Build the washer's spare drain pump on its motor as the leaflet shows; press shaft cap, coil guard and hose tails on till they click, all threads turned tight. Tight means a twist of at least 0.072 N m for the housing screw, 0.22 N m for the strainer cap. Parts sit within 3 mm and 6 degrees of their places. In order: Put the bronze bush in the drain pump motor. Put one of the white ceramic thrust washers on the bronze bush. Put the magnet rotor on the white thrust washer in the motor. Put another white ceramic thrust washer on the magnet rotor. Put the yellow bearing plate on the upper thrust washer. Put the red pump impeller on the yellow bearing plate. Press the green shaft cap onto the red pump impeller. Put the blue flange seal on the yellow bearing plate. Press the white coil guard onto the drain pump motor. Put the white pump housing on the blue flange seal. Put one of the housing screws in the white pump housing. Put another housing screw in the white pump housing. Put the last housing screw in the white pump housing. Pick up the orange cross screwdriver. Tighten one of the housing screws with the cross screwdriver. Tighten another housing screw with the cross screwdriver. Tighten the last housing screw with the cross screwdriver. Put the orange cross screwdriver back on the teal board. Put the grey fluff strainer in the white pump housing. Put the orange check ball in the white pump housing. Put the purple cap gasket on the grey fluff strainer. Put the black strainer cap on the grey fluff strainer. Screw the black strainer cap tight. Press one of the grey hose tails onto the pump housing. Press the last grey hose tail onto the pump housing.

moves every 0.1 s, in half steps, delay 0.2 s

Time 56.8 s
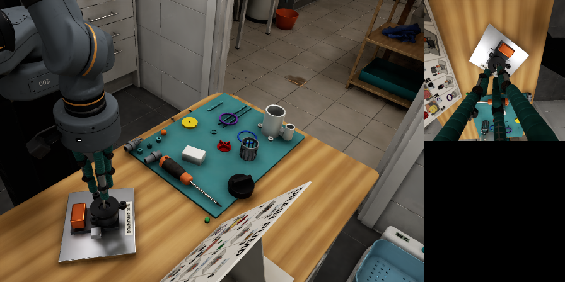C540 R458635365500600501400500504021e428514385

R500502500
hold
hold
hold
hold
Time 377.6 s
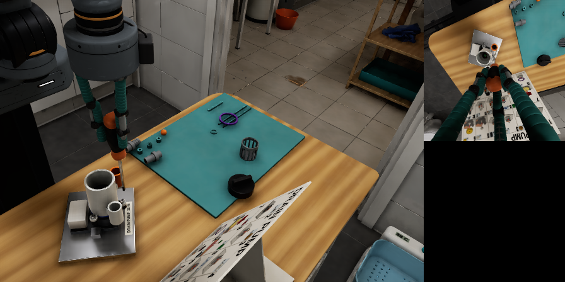C540 R467602368500600502532498595031e425506402

hold
hold
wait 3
R498502500
R496506498
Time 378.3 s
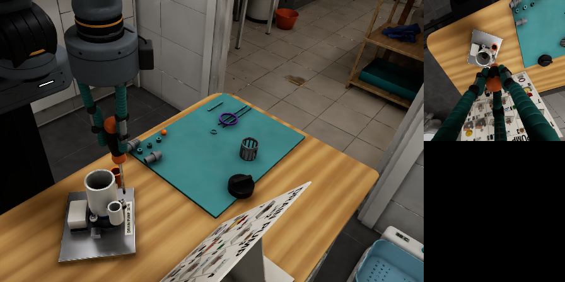C540 R467604368500600502532498595031e426507401

R496508498
R496508496
R496508496
R496508498
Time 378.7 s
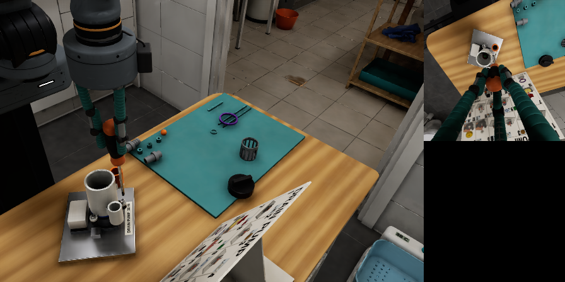C540 R467605368500600502532498595031e426507401

R496508498
R498508500
R500508500
R500506502
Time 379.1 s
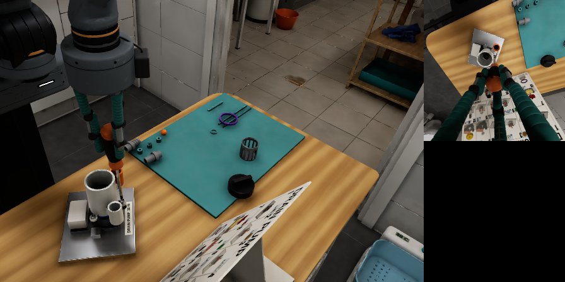C540 R466607367500600502532498595031e426507400

R500500500500500500500
hold
R500500500
hold
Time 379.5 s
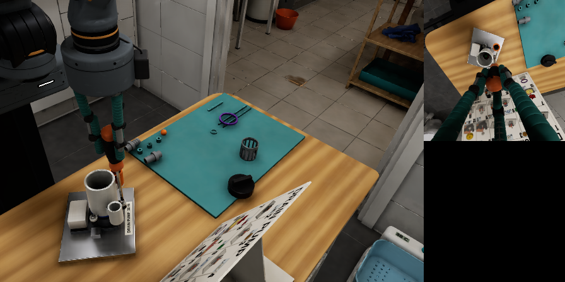C540 R466608367501600501533499595031e426507400

hold
hold
R500502502
R500504502502498500500
hold
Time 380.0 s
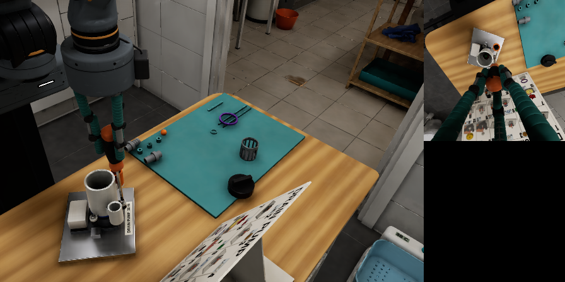C540 R466608367501600501533499595031e426507400

hold
hold
R500504502502524502500
R500504502502546500500
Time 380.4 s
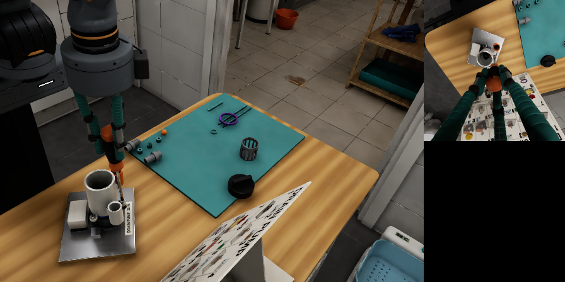C540 R466608367501600501532498595031e426507400

R500504504502552500500
R500504504502552500500
R502504504502552500500
R502504502502552500500
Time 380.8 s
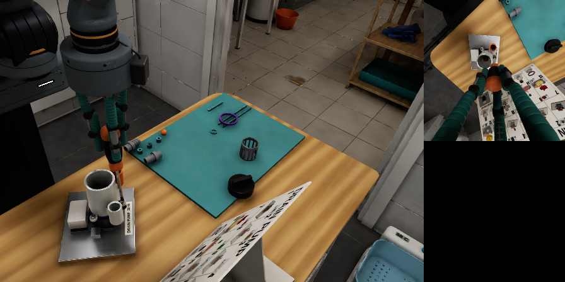C540 R466608367501600501560499580031e427507401

R504504502502552498500
R504504502502554498500
R504504502500552498500
R504502502500552498500
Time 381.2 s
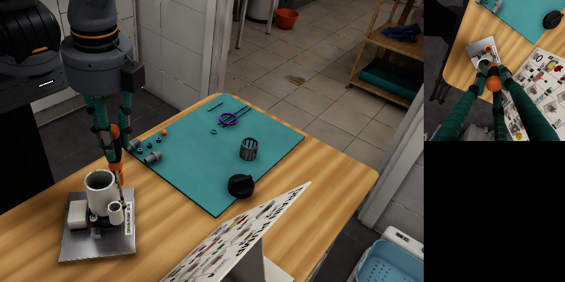C540 R466608368501600501586499551031e427507403

R504502502500552498500
R504502500500554496500
R504502500500554496500
R506502500500552496500
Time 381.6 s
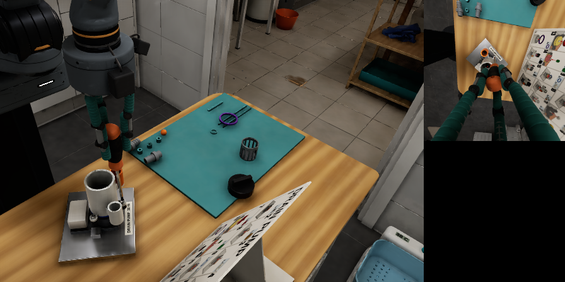C540 R466608368500600500599500514031e429507404

R506502500500552498500
R506502498498552498500
R504502498498552498500
R504502498498552496500
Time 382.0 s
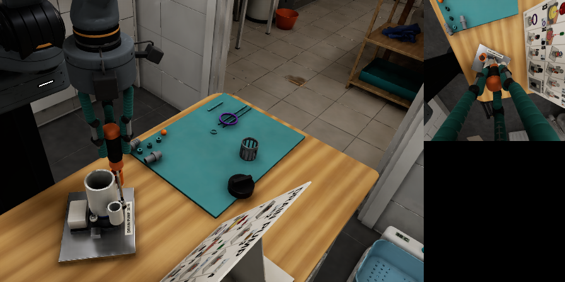C540 R466608368500600500597500474031e429507405

R504502498498552496500
R506502498498554498500
R506502496498552498500
R504502496498552498500
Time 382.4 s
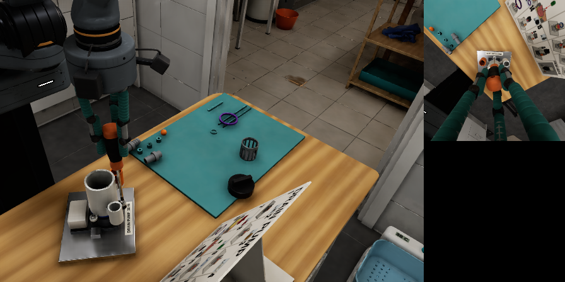C540 R466608368501600500579499439031e430507407

R504504496498552496500
R504504496498552498500
R504504496498552498500
R504504496498552498500
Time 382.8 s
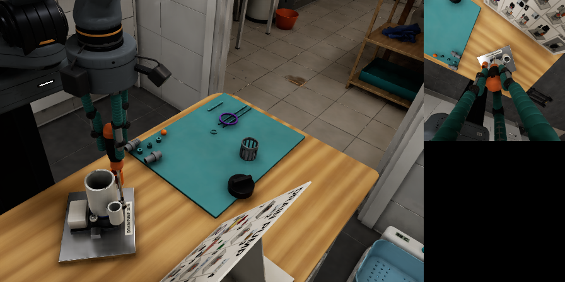C540 R466608368500600500549500413031e431508407

R504502496496552498500
R504502496496554498500
R504504494496554498500
R504504494496552498500
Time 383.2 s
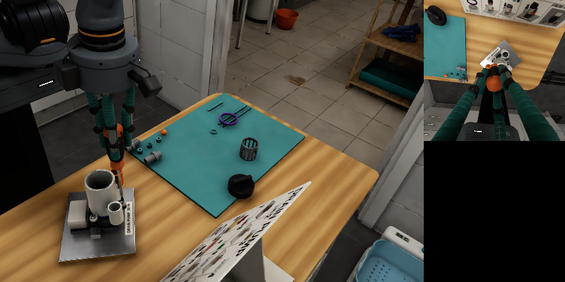C540 R467608368499600499511500401031e432508408

R504504494496552498500
R504504494496552498500
R502504494496552498500
R502504494496552498500
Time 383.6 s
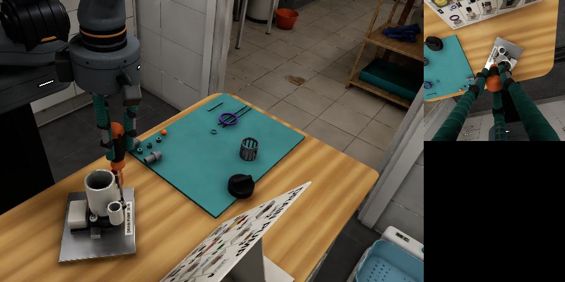C540 R467608368498600499472499404031e433509408

R502504494496552498500
R502504494496550498500
R502504494496530498500
hold
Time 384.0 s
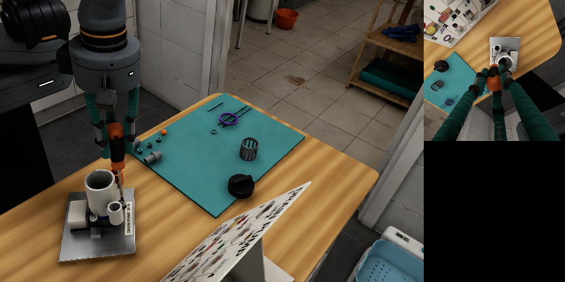C540 R467608368498600500437499422031e434509408

R502504494498502498500
hold
hold
R500494500
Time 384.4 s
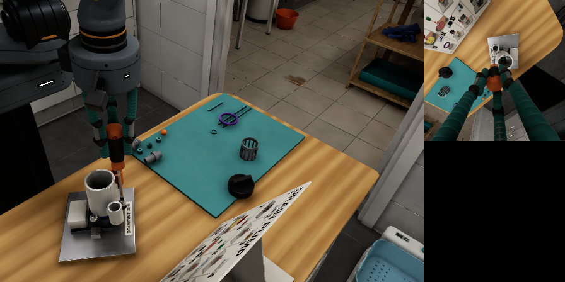C540 R467608368498600500430499428031e434509408

R498486504496492498500
R496486504498454500500
R496494504500414500500
R500500500500396500500
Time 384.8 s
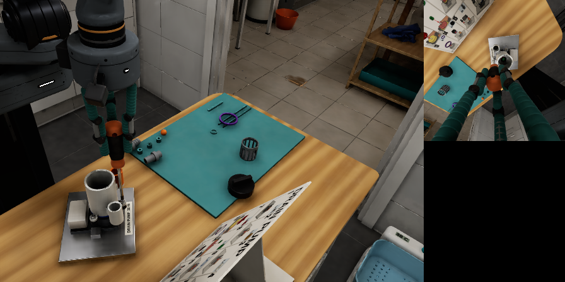C540 R467606368499600498435498424031e432509410

R500500498500394500500
R496500500500394500500
R496500500500394498500
R498500500500394498500
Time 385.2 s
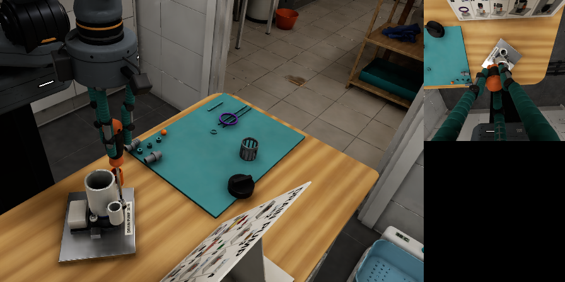C540 R466606368500600498508498400031e431508410

R498500500500402500500
R500508500500440500500
R500516500502480500500
hold
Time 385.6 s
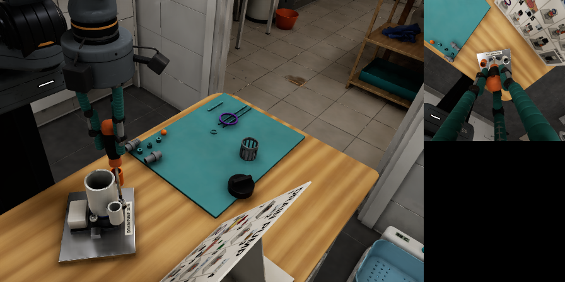C540 R466607368502600498574498432031e428507409

R498504498500500500500
R498502500
hold
R500502500498504502500
